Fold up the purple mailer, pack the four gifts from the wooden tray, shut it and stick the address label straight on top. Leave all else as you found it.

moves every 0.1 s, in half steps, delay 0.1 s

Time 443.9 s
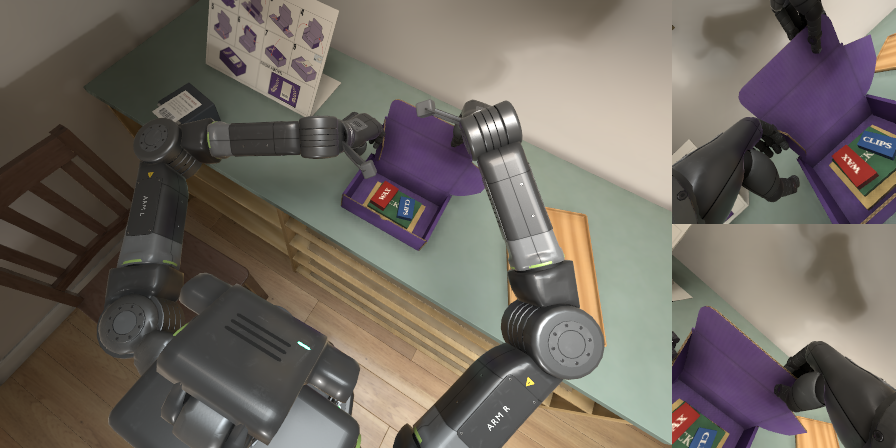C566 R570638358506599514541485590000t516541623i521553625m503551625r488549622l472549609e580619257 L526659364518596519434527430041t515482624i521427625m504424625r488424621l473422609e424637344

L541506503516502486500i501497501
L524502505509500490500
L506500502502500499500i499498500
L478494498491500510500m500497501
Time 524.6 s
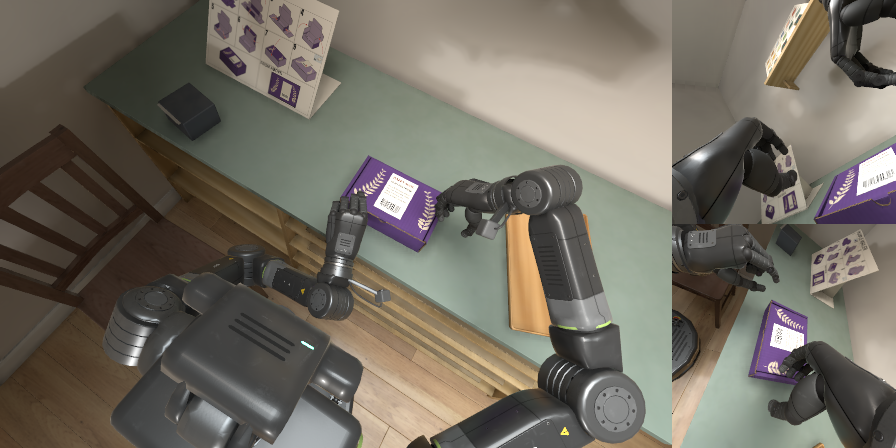C566 R570657318513598484437521575043t515517625i521576626m504576626r488576622l473578610e596629238 L518659329513541590485591461014t515474625i515433626m506456574r490460566l478461560e451706307

hold
R496496501
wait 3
R500494492t500496500i500505500m500505500r500505500l500505500 L495490505496500499500t501505500i500495500
R507488483t500492500i500508500m500508500r500508500l500506500 L489482511490500499500t500510500i499489500
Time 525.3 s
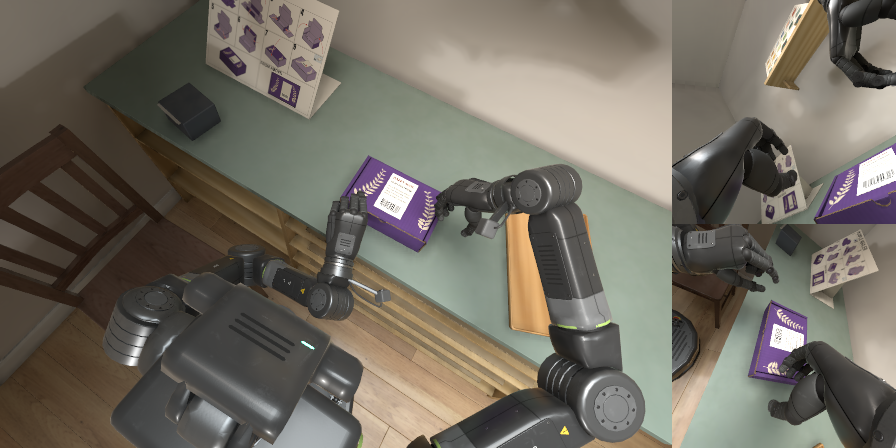C566 R570657318513598484437521575043t515517625i521576626m504576626r488576622l473578610e596629238 L518658329513541590485591461014t515474625i515433626m506456574r490460566l478461560e451706307

R514476471l500506500 L483468524484500500500t500515500i499485500
R520470460l500504500 L477456531477500500500i500489500
R524466453 L473448536471498498500e543470516
R526464451 L473444538469498498500
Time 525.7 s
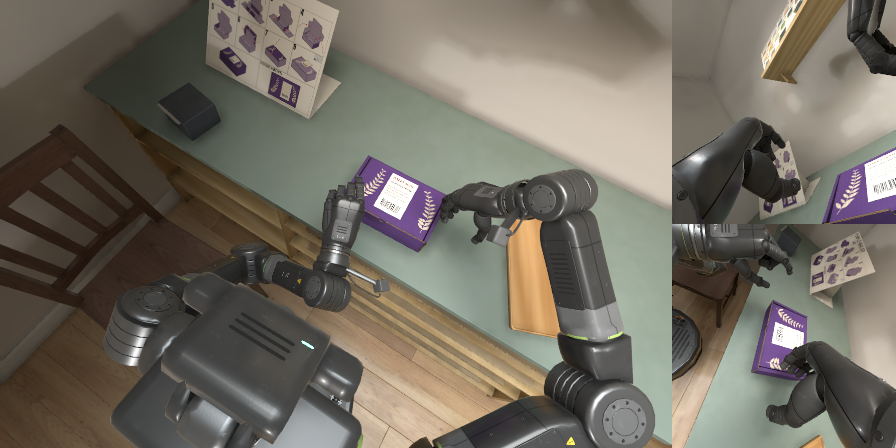C566 R573653313513598484438521575058t515510625i521584626m504583626r488584622l473586610e598628234 L515654334513550585485586452035t515488625i515418626m506456575r490460566l478461560e455704308

R526462453 L474448540471498498500
R521466456 L475452537475498499500e539450530
R514474465 L480462528480498498500e525450536
R511482476 L484472518486498498500e512460530
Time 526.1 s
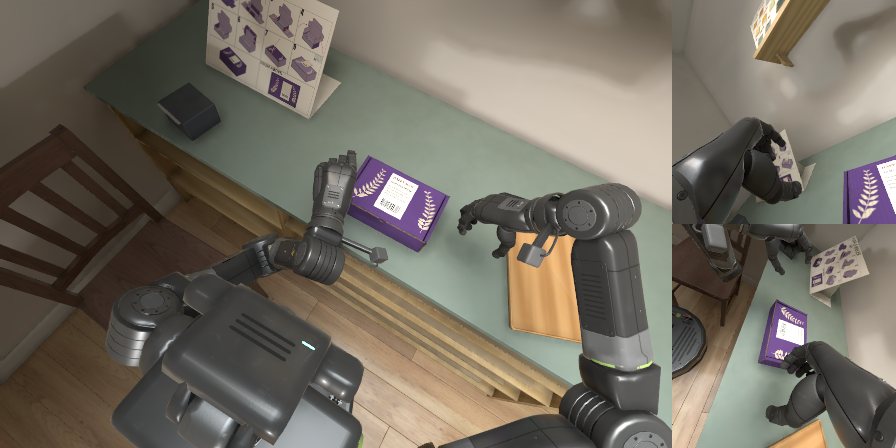C566 R578647303513598484437520575059t515510625i521584626m504584626r488584622l473587610e600627226 L511644341513566574486575435038t515490625i515417626m506456575r490460566l478461560e464695312

R503490488 L489486509e504480516
L493494502498500499500
hold
hold
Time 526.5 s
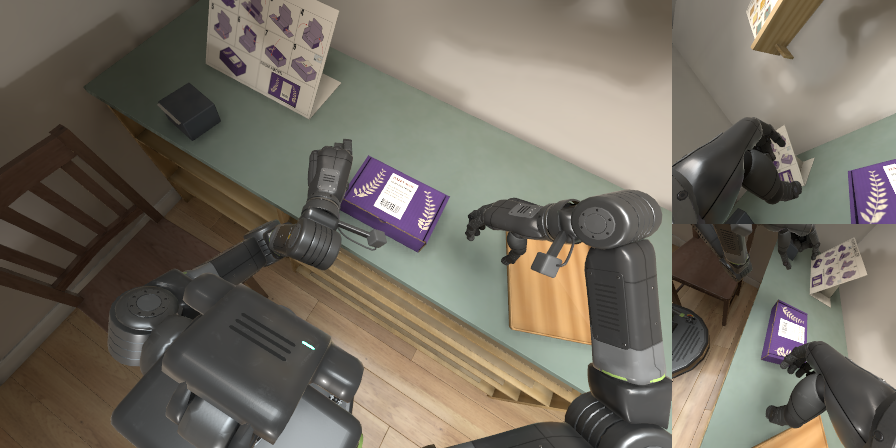C566 R580645300513598484437521575059t515510625i521584626m504584626r488584622l473587610e601626224 L509641343513571569487570430038t515490625i515417626m506456575r490460566l478461560e466690316

hold
hold
hold
L496498501
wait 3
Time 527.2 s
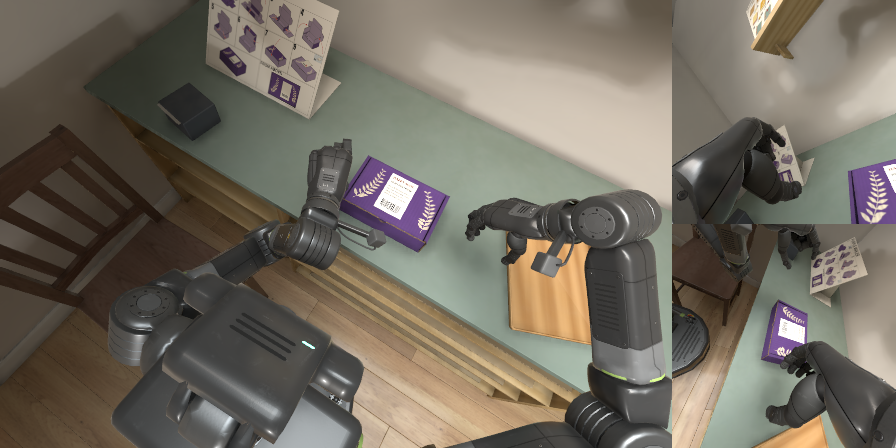C566 R580645300513598484437521575059t515510625i521584626m504584626r488584622l473587610e601626224 L509641344513571569487570430038t515490625i515417626m506456575r490460566l478461560e466690316

hold
hold
hold
hold
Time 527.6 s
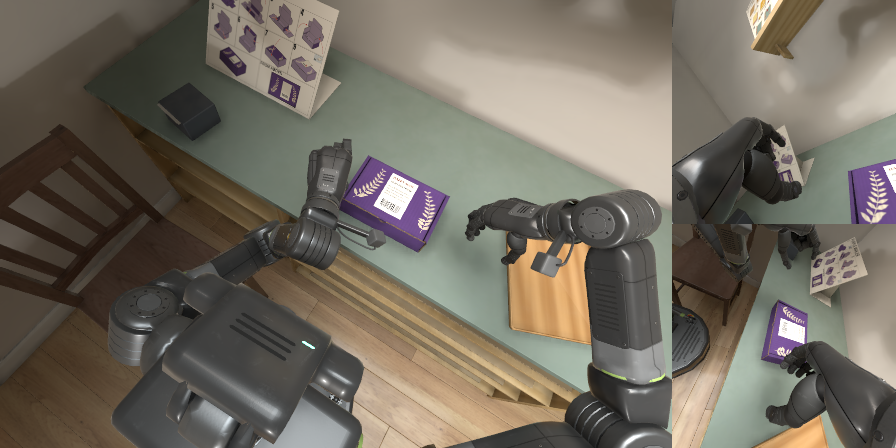C566 R580645300513598484437521575059t515510625i521584626m504584626r488584622l473587610e601626224 L509641344513571569487570430038t515490625i515417626m506456575r490460566l478461560e466690316

hold
hold
hold
hold
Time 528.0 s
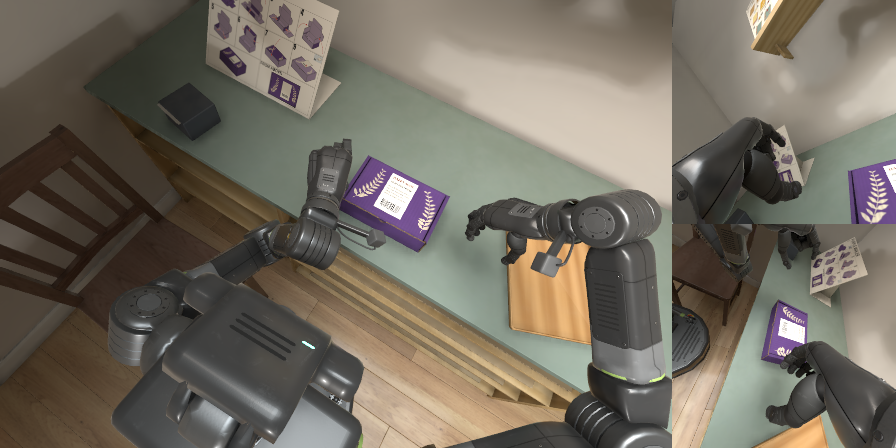C566 R580645300513598484437521575059t515510625i521584626m504584626r488584622l473587610e601626224 L509641344513571569487570430038t515490625i515417626m506456575r490460566l478461560e466690316

done
